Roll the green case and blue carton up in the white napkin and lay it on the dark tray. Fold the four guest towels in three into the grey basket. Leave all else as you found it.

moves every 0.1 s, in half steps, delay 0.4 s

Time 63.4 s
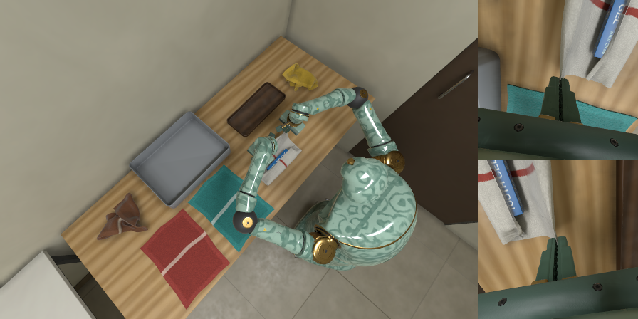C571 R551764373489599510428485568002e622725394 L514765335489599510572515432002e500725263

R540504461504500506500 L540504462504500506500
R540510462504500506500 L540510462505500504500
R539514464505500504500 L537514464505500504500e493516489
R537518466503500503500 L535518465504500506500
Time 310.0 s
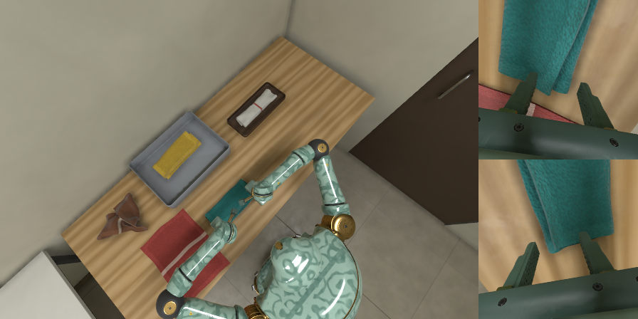C571 R508783299483598512432479570056e576731336 L473784262487598516573521435056e437725196

R503518499499500497500 L500516500
R503518499 L500518500
R501518498 L500518500
R501518498 L500518500499500497500
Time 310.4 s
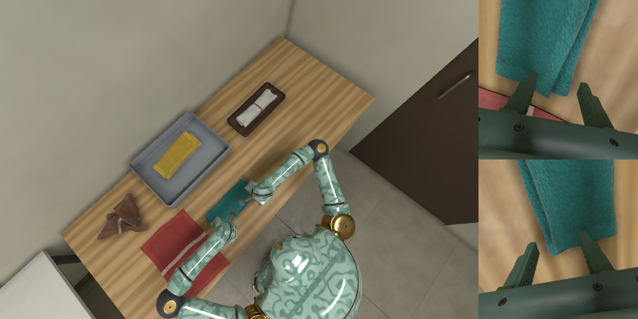C571 R508786299483598512432479570056e576732336 L473786262487598516573520435056e437726196

R503514499 L500512500
R503510499498500499500 L500508500
hold
R500506500 L500506500
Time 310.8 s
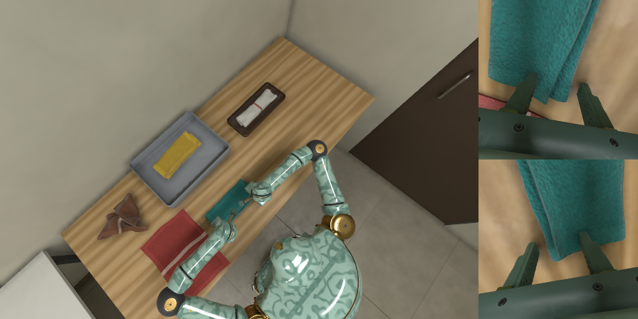C571 R508790299484598512432481571056e575734336 L472790262487598515573520435056e436728197

hold
hold
R497506503503500503490 L497506503503500503491
R494504506506500506483 L494504506506500506483
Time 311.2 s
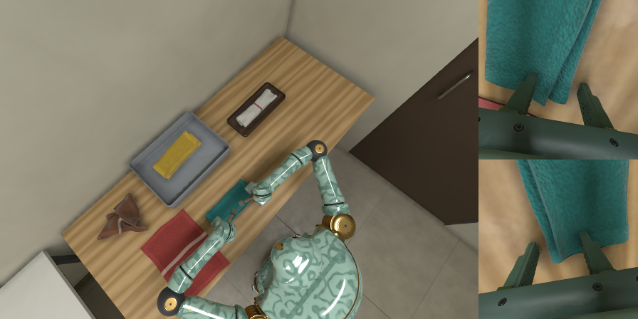C571 R508791299484598511432481571056e575736336 L472791262488598515574519435056e436729197

R491504508508500509500 L491504510510500509500
R491504508508500509492 L491504510510500509492
R491504510508500509500 L491504510510500509500
R493502508508500509495 L491504508508500509496
R493504508509500511500 L492504506508500509500
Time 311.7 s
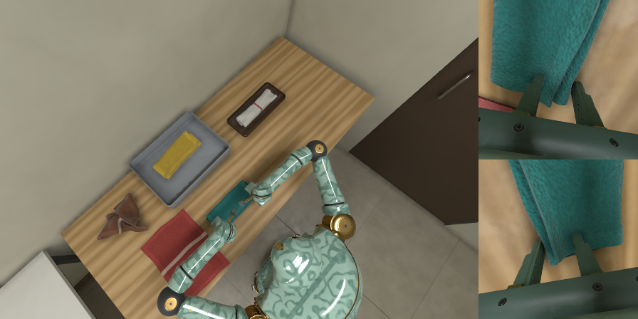C571 R508791299483598513432479570040e575736336 L472792262487598516573521435039e436729197

R494504506509500511497 L492504506510500509496
R494504506508500509500 L494504506510500509500
R494504506508500509496 L494504506510500508496
R492504506510500509500 L493506508510500508500
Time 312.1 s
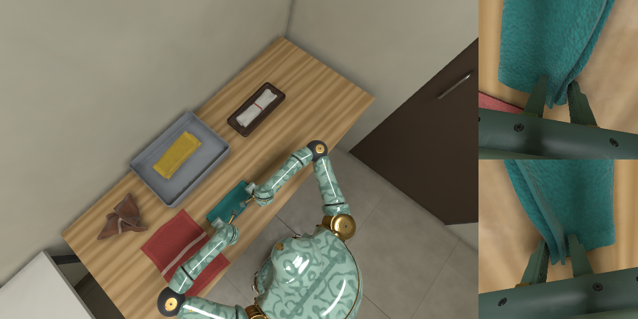C571 R507791301478596518433472569027e575735336 L471791264481596522572529437028e437728197

R494504504510500509496 L494504506510500509497
R492506506508500509500 L492506506510500509500
R494504504508500509496 L494506506510500509495
R494504506509500511500 L494506504510500509500
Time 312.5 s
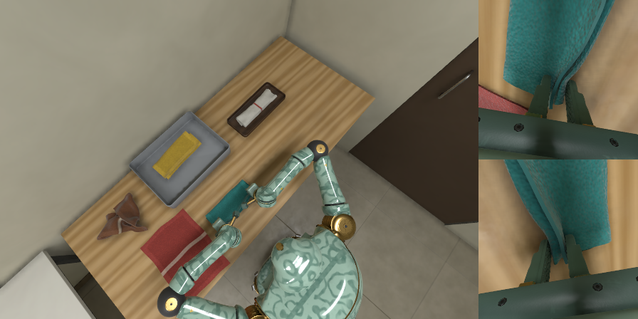C571 R506791301472593523436463567022e576735336 L470791264475593527570537439021e437728197

R494504504509500511494 L494504504510500509495
R494506504508500509500 L494506506508500509500
R495504503506500506494 L496504505506500506494
R495504503504500506494 L496504505506500506494
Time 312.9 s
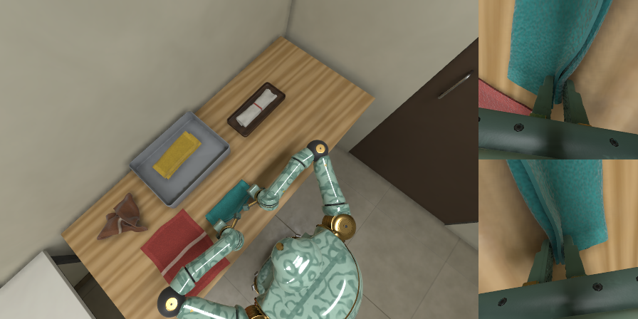C571 R506791302466589529438456565016e576735336 L470791264469589533568545441015e437727197

R497504503504500506495
R497504503503500503495 L498504499503500503500
R497504501501500503495
hold
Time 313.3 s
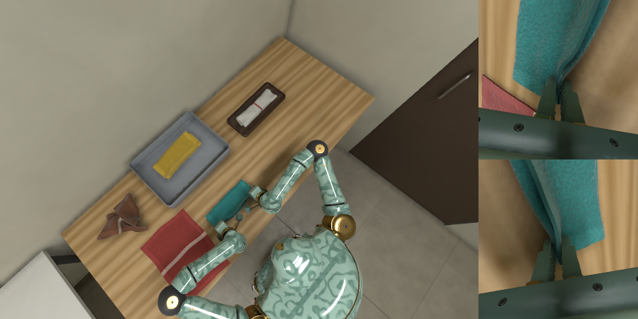C571 R506791302461585534441448562010e575734336 L469791265464585538565552444008e437726198

hold
R497498503 L498498499
R497490503 L497490501
R497478503 L495478503
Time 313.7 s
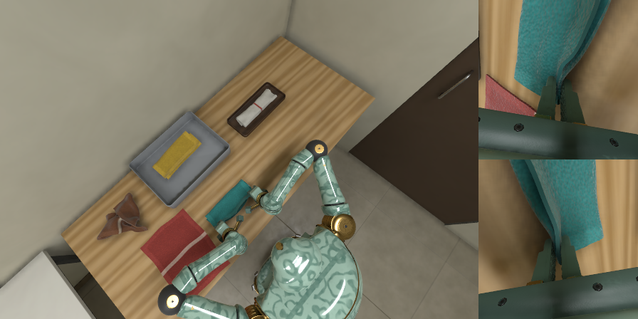C571 R505791302459584536442446561009e575734336 L469791265462583540563555446008e438726199

R497468503502500501500 L495466503
R494462504503500503500 L495460503501500503500
R492460506503500503500 L492458504503500503500
R491456508503500503500 L492456506503500503500
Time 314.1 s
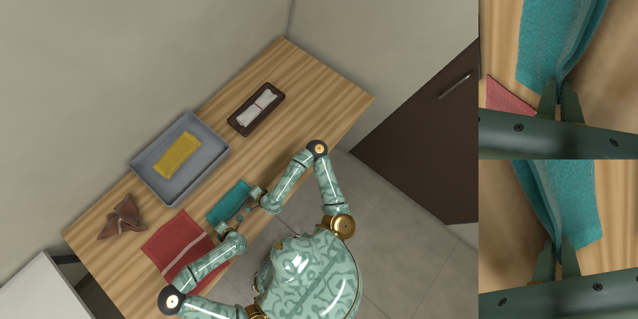C571 R505790302459584536442446561009e575734336 L469790265462584540563555445008e438726198

R491452508505500504500 L489452507503500503500
R486446510504500506500 L486448510504500506500
R483442513506500506500 L484442511506500506500
R478438516506502506500 L480436515506498506500
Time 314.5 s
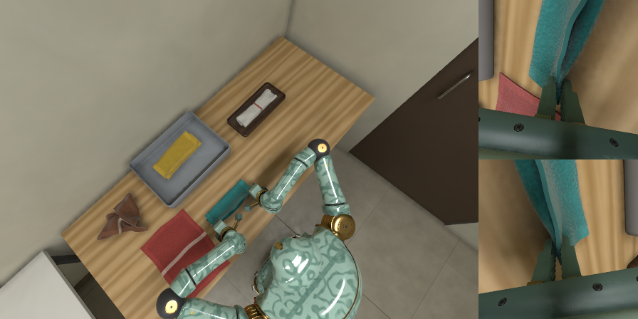C571 R504783303458583537443444560009e576730336 L468783266461583540563556446008e438722196

R475436519508502507500 L478436516506498506500
R472438520506500506500 L475438519506500508500
R469440524506500506500 L470442522506500508500
R463444528506500506500 L466444527506500506500
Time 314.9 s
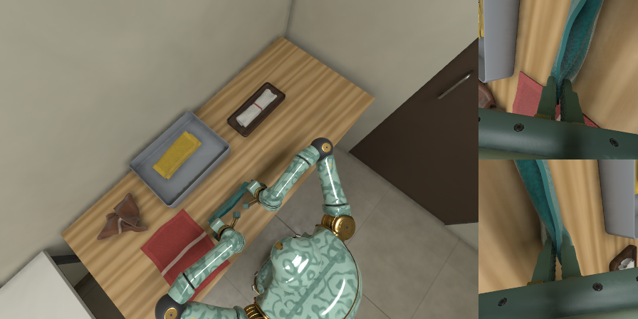C571 R501772306455581539445441559009e578725334 L465772268459580543561559447008e439717193

R458450532508500507500 L460448531506500506500
R454454538508500509500 L454452538506500506500
R453458541506500508500 L453456541504500506500
R459466535504500506500 L458466537504500506500
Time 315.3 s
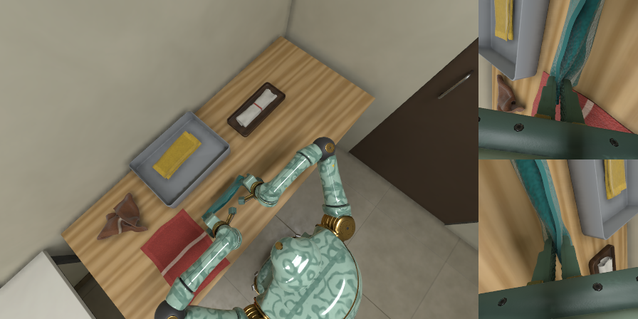C571 R495759310453577542447437557009e578719332 L459759272455577546558564450008e441712190

R469476525 L470476526
R484486511503500503500 L486488512503500503500
hold
hold
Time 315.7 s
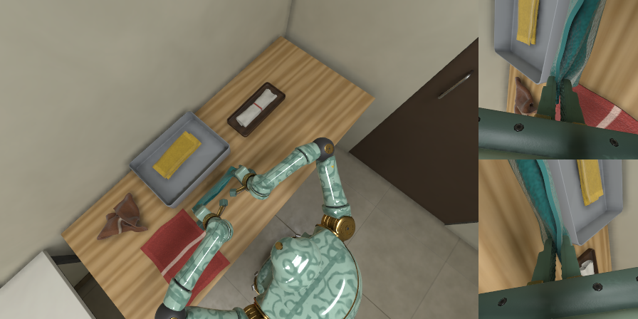C571 R486749318449573545450432554009e575716330 L450749280453574548556568452008e442710190

L501498498
hold
hold
R502498501
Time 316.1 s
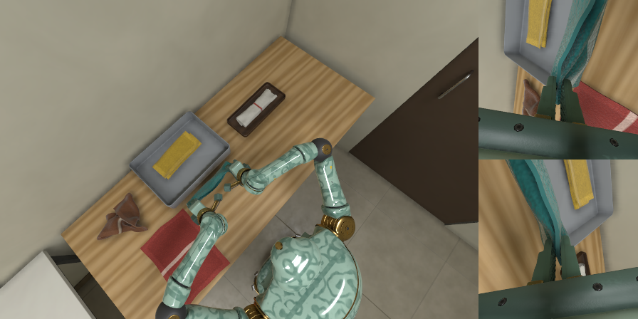C571 R481746321448572546451431553009e573716330 L446746284451572549555569453008e443710192

hold
B502500500
B505500500
B507500500
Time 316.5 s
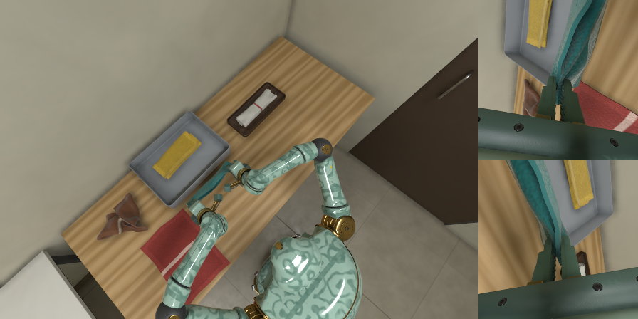C571 R481746321448572546451431553009e573716330 L446746284451572550555569453008e443710191

B509500500
B511500500
B513500500
B515500500
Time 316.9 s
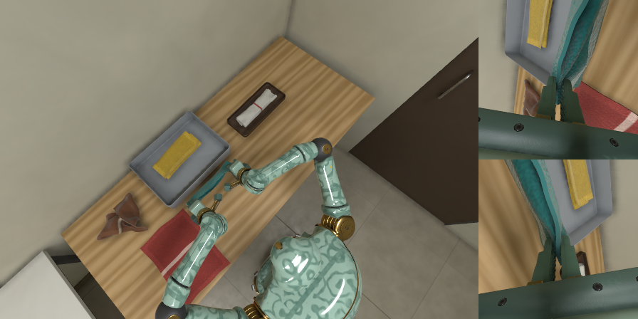C571 R481746322448572546451431553009e573716330 L445746284451572550555569454008e442710192

B516500500
B517500500
B517499500
B517499500
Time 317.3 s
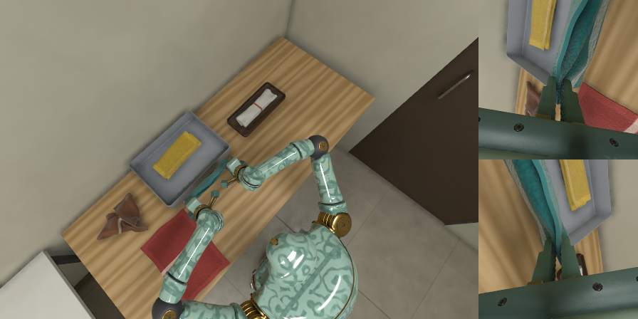C571 R478746325448572546451431553009e570716334 L442746287451572550555569454008e439710195

B517500500
R501498498 B517500500
B517500500
B515500500
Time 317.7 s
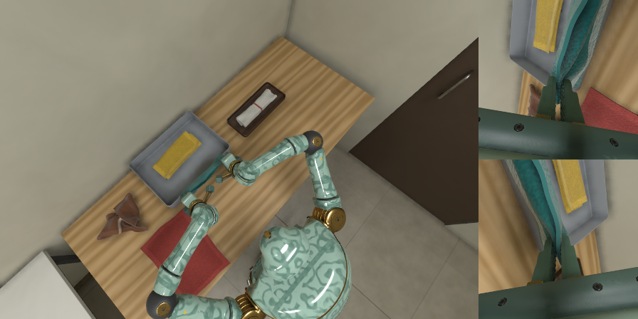C571 R473746330448572546451431553009e565716339 L437746292451572550555569454008e434710200

B514500500
B512500500
B510500500
B508500500
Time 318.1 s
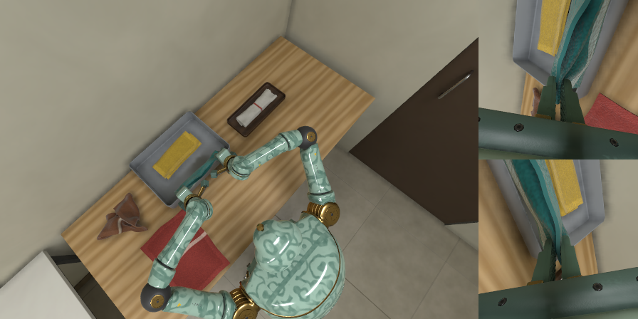C571 R468746335448572546451431553009e559716344 L432746297451572550555569454008e429710205

B506500500
hold
hold
hold
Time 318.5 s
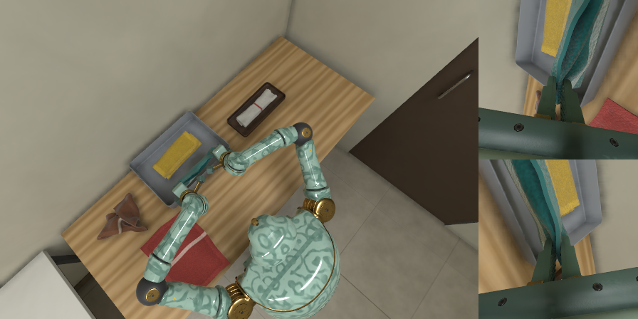C571 R464746339448572546451431553009e556716347 L428746301451572550555569453008e425710209

hold
hold
hold
hold
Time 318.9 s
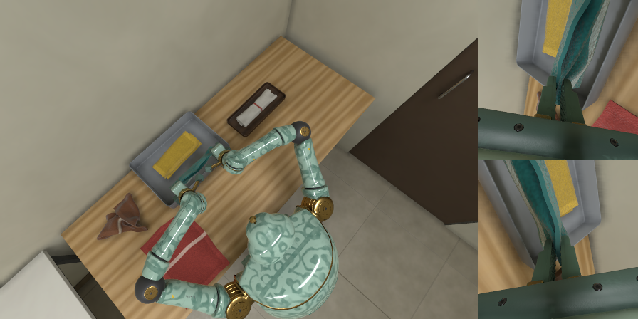C571 R463746340448572546451431553009e555716348 L427746302451572550555569453008e424710210

hold
hold
hold
hold
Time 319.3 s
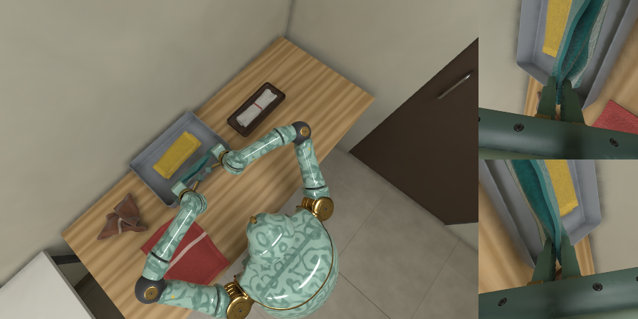C571 R463746340448572546451431553009e555716348 L427746302451572550555569453008e424710210

R485498514503500503500 L486498512501500503500
R467498531505500504500 L469498530505500504500
R448500548506500506500 L451500547506500506500
R439500558506500508500 L441500557506500506500
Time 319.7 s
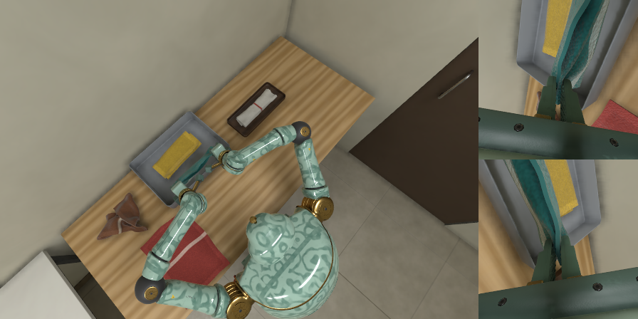C571 R463746340448572546451431553009e555716348 L427746302451572550555569453008e424710210

R436500559508500509500 L438500560508500509500
R436500559508500509500 L439502558508502509500
R436502559508500509500 L440502556508502507500
R437504557508500509500 L442502555508500507500
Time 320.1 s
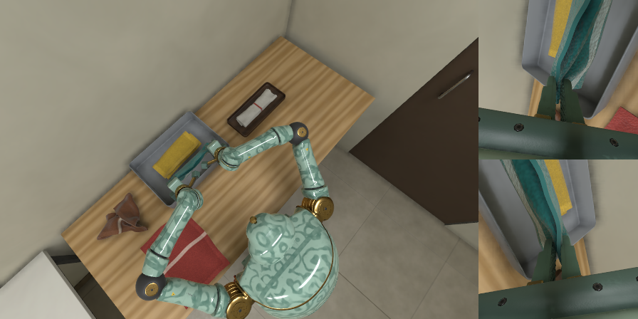C571 R457746346447570548453429552009e551718348 L421746308450570551554571455008e424712213

R437508557508500507500 L444508555508500507500
R439512558508500507500 L444514555508500509500
R442518555508500509500 L447518554506500506500
R448522550 L452520550506502506500
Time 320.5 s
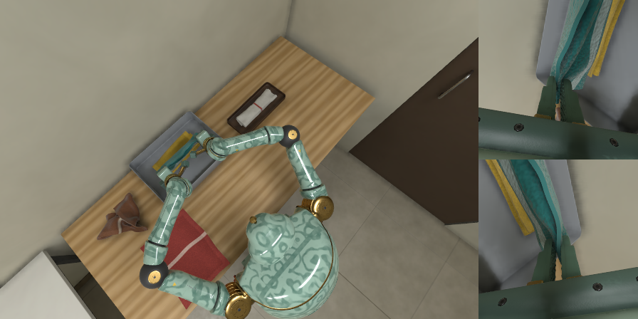C571 R443747358444566551456425549009e544723347 L408747320447565554550576458008e424717220

R455526542504498506500 L462524540
R462530534 L467530531
R470538528503500503500 L474538527
R476542522 L480544523
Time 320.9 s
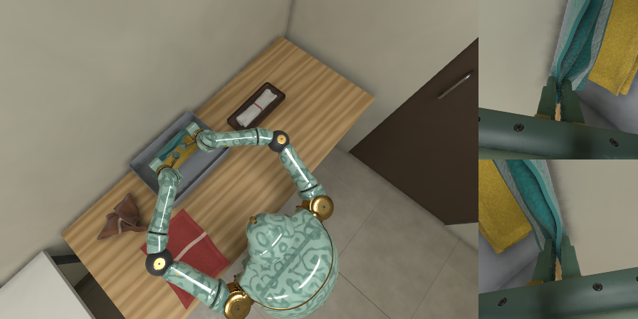C571 R430750371442561554459421546009e534729344 L396750331444561556547579461008e425723229

R486546512500500500500 L487546513
R497544503499500497500 L497542501500500500500
R509542492496500494500 L509540490496500494500
R518540485490500491500 L516540484490500491500
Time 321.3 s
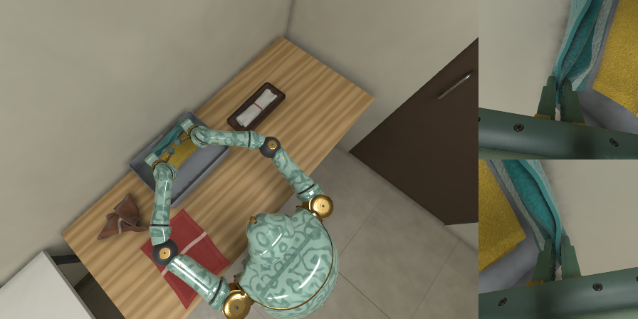C571 R422757379440559554461419544009e526735340 L388757339444559557546580462008e427730236

R521538480489500488500 L520540479487500487500
R522536478487500487500 L521536480487500487500
R525534476487500487500 L522534478489500488500
R526532479489500488500 L524532478489500488500
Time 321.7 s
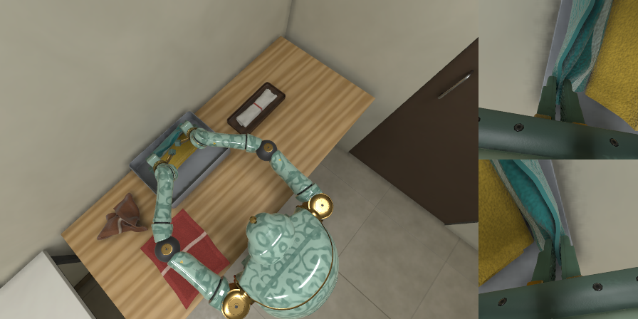C571 R420767380442561553459421546009e524740339 L387767340445561557547579461008e427735238

R524528478489500488500 L523530476489500490500
R523526476489500488500 L523528476489500490500
R521518482490500491500 L519522481492500491500
R515512486494500494500 L515514486494500494500
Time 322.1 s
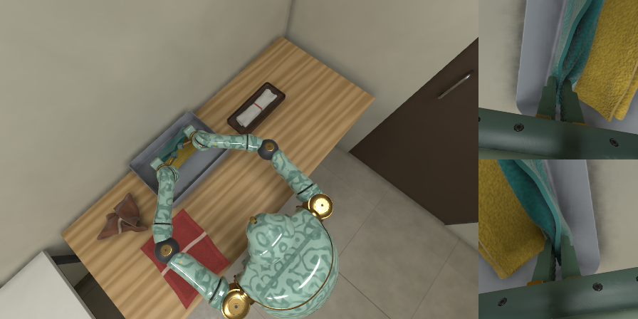C571 R425775376447570548453429552009e526741340 L391775336451570551554571455008e426736237

R509504492 L509506492
R504500495499500497500 L503500497497500497500
hold
hold
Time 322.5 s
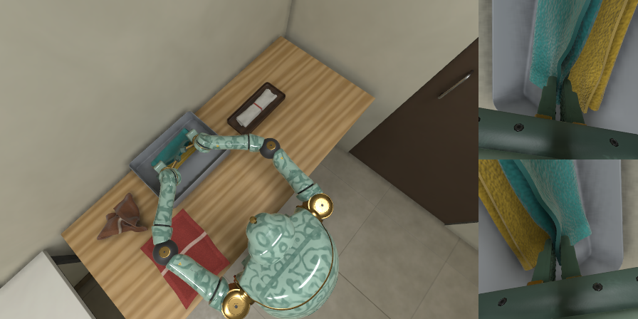C571 R429781372452577543448436557009e528742342 L395782332456577546559564450007e425737235

R500498500498500499500 L503498499
hold
hold
R503496499499500497500 L501496498
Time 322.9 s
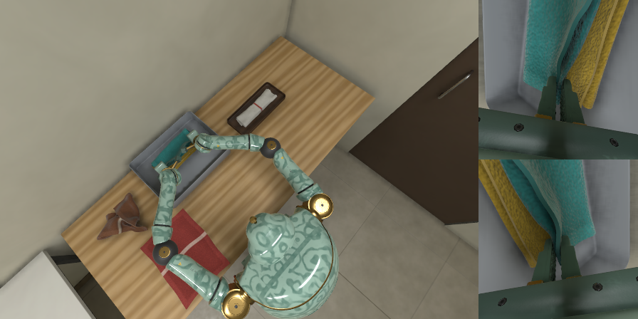C571 R430782371454578542447438557009e528741342 L396783331457579544560561449007e425736235

R503496499499500497510 L501496498499500497509
R501494496499500497508 L501494498
R503496499497500497512 L503494499497500497509
R503494499
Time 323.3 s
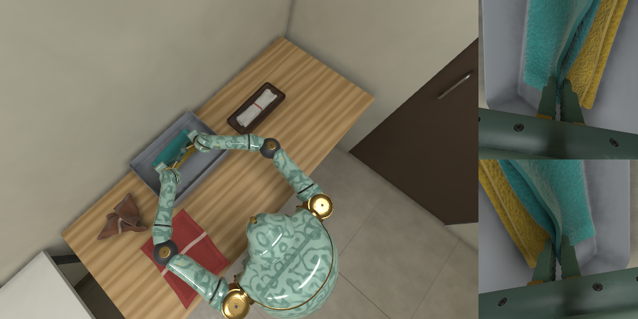C571 R430782371454579541447438558009e528741342 L396782331457579544560561449007e425736235

L503494499498500499500
R501496498498500499500
hold
hold
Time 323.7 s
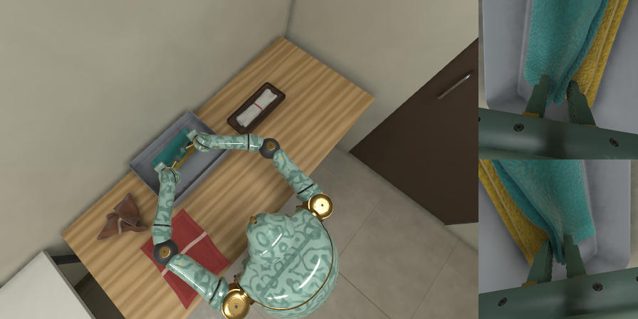C571 R430781371455580540445440559019e527741341 L396782331459580543561560448025e425736235

hold
hold
hold
R506496494497500497500 L506498494497500495500
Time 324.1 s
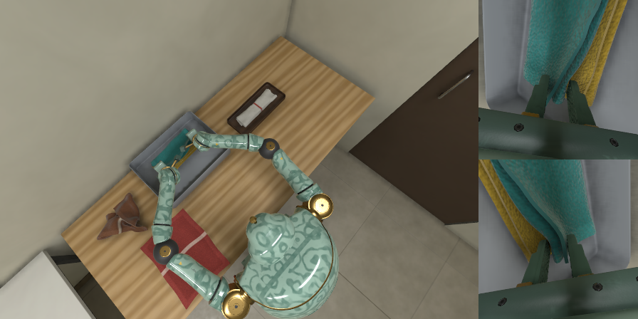C571 R430781371456581539445441559025e526740341 L397781331459581543561559447025e426736236

R514494488494500492503 L515496486492500491500
R521492480491500489500 L521492480489500490500
R527492475487500487500 L525490475487500487503
R530492474486500485500 L528490473486500485500
R530490472486500485500 L528488473486500485500
R530482472489500488500 L528482473489500488500
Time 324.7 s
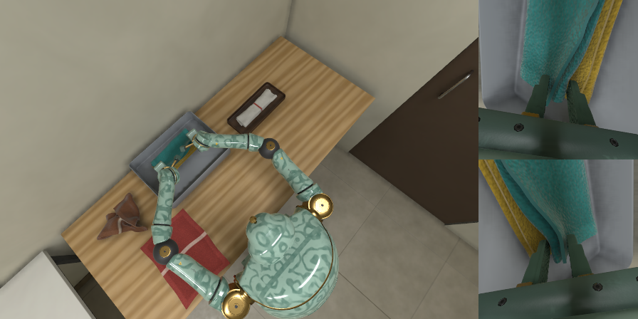C571 R431781370458583537443444561027e526740341 L398781330461583541563556446025e426735236

R530474474494500492505 L525472475492500493505
R527458475497500497500 L525456476495500496500
R527446475497500497504 L524444478497500497503
R530438472498500499500 L525440475500500500500
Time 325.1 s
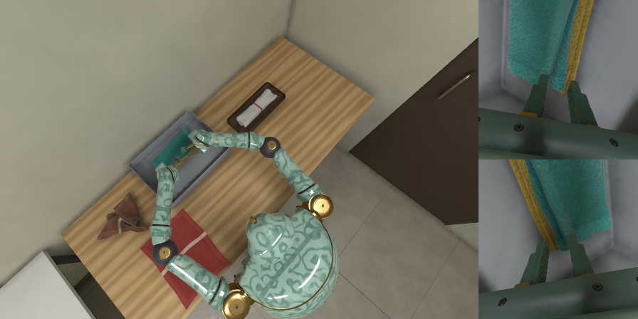C571 R437779364466590529438456565028e527736341 L403779324470590533568544441028e426731235

R532438466500500500503 L526440471
R537436464501500503500 L531438468501498503500
R540438462503500503500 L533438469501498503504
R535448469 L530448474501500503500
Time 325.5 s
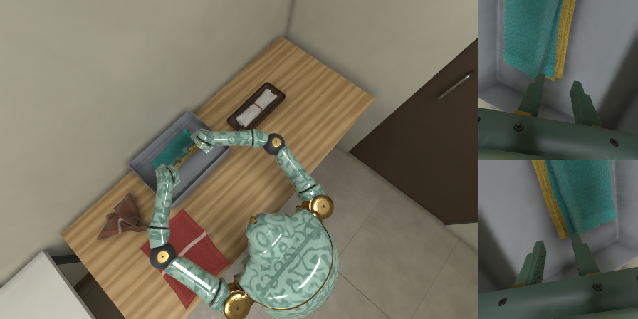C571 R443771359470592525437461567036e531730342 L408771320474592529569539439036e426725232

R525464476502500501500 L521464480502500501500
R513482487 L510482489502500501500
hold
hold
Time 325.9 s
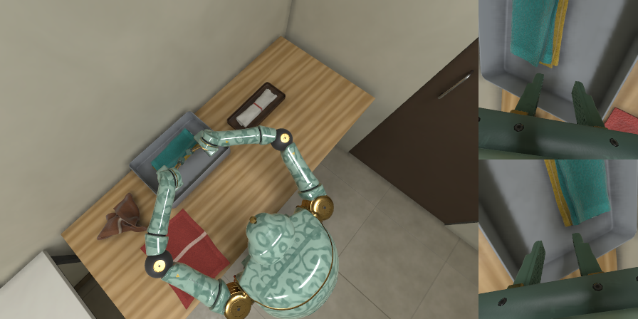C571 R450758352468591527437459566039e538722344 L415758314472591530569541440040e426717226

hold
R501498498
B498505500
B495513500
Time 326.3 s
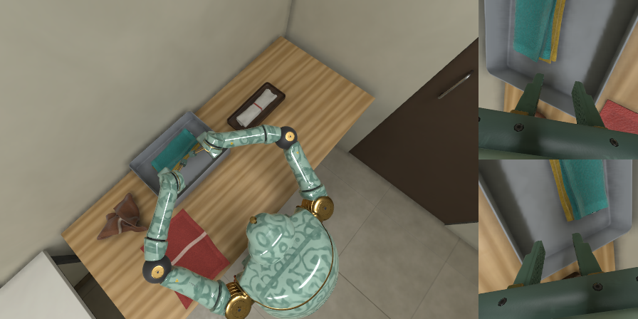C571 R453754348468591528437458566039e541719344 L417754311471591531568542440040e426714223

B491523500
B488531500
B485539499
B483546499
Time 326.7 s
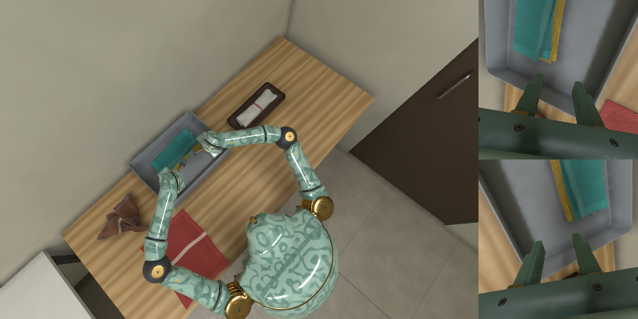C571 R453754348468591527437458566039e541719343 L417754311471591531568542440040e426714223

B481552500
B479555500
B478558499
B478558499
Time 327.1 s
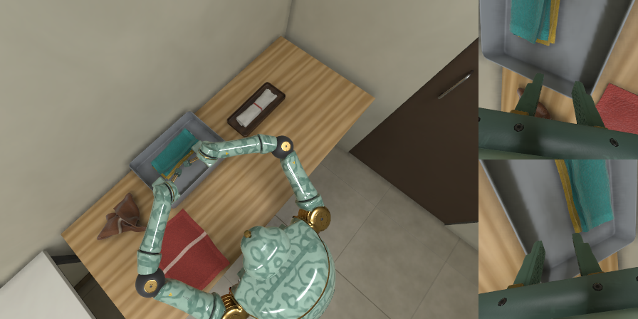C571 R448754336468591527437458566039e536719331 L412754299471591531568542440040e421714211

B478557500
B479554500
B481550500
B483544500
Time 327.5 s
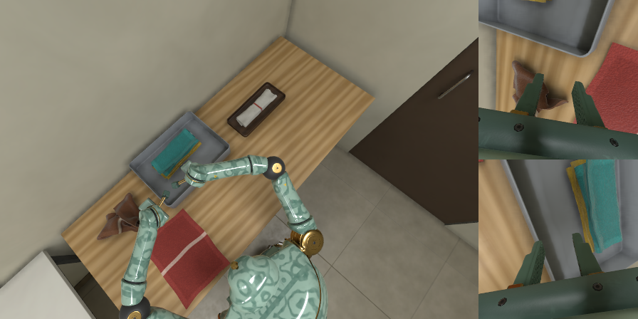C571 R438754314468591527437458566039e526719309 L402754276471591531568542440040e411714189

B486537500
B489529499
B493520500
B496510500
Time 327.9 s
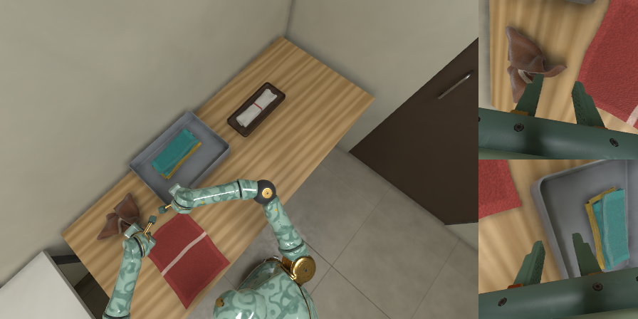C571 R429753291468591528438458566039e516719286 L392754254472591531568542440040e401714166

hold
hold
hold
hold
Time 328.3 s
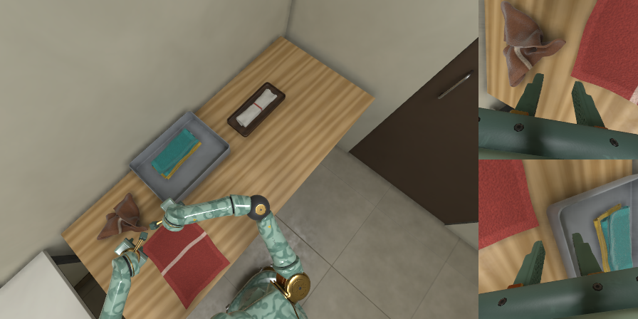C571 R423753278468591528438458566039e511719274 L387754241472591531568542440040e396715154

hold
hold
R516502482497500497500 L516502482497500497500
R533506464494500494500 L533506464494500494500
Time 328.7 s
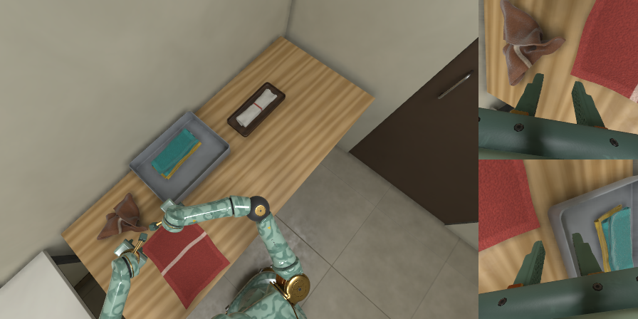C571 R423754278468591528438458566039e511719273 L387754241472591531568542440040e396715153

R551510447490500491500 L550510445489500490500
R561516436487500487500 L560516433487500487500
R565520429486500485500 L564520428486500485500
R566522427486500485500 L564522426486500485500
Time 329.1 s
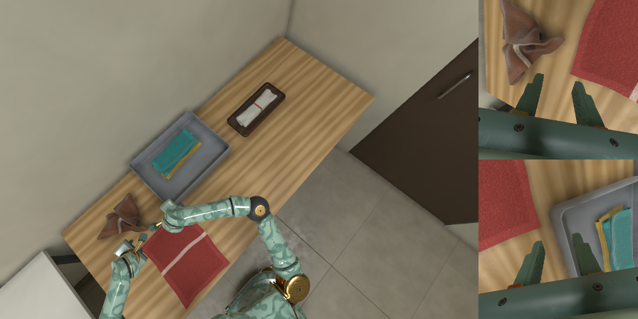C571 R424754277469591527437459566039e511719273 L388754240472591530569541440040e395714152

R565522429487500487500 L566524427487500487500
R565524431487500487500 L565526429489500488500
R565526431489500488500 L565526431489500488500
R564528433490500491500 L564528433489500490500
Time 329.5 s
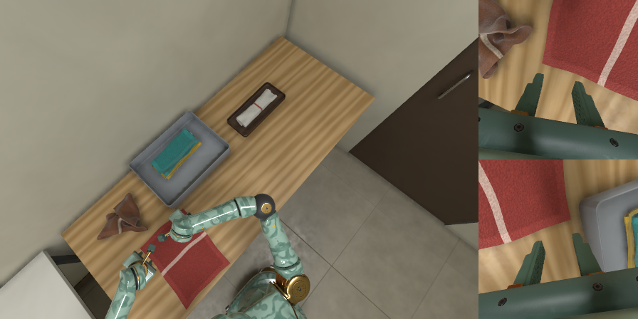C571 R435758264476595519434470569039e516718275 L399757227480595523571530437040e393713145

R564530435490500491500 L564532433490500491500
R564532433490500491500 L564534435492500491500
R562536434492498493500 L562536434492500491500
R562538434492500493500 L561538436492500493500
